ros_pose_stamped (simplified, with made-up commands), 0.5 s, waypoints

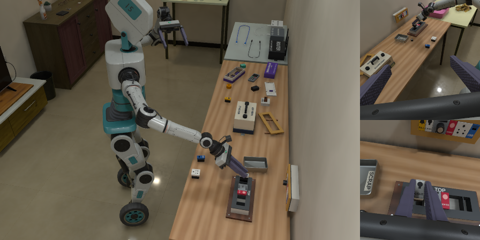R 543 -722 114, 68 -30 -67, -41 -91 -1, 20. L 355 81 450, 14 -85 -51, -98 -20 6, 128. Base. Camera 31 -1891 1339, 14 80 -59, 98 -18 -2
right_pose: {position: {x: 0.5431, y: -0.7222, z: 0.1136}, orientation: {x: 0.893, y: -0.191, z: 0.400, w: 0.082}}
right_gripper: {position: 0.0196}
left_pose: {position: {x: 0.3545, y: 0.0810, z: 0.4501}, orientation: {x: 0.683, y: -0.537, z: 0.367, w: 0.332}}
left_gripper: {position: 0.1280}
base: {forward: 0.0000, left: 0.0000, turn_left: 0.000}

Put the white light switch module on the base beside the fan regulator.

right_pose: {position: {x: 0.5407, y: -0.7295, z: 0.1042}, orientation: {x: 0.893, y: -0.190, z: 0.398, w: 0.085}}
right_gripper: {position: 0.0000}
left_pose: {position: {x: 0.3547, y: 0.0812, z: 0.4500}, orientation: {x: 0.683, y: -0.537, z: 0.367, w: 0.332}}
base: {forward: 0.0001, left: 0.0000, turn_left: 0.000}
